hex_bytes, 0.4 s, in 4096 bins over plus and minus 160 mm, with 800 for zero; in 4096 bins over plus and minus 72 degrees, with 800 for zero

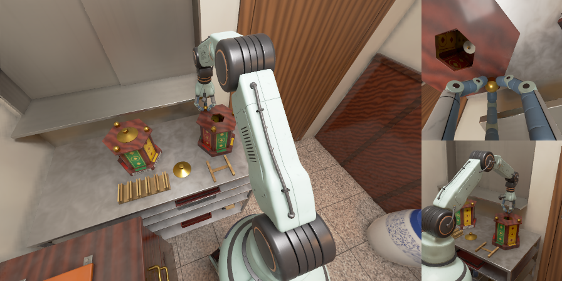R -27 552 653, 0 100 0, -86 0 50, 18, tips 0 -17 146, 15 9 146, -15 9 146. Base. Head -34 51. Camera 756, 0 78 62, 100 0 0

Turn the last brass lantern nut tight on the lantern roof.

8048008028027FEDA1F96800800800800800800800800800800800800800800
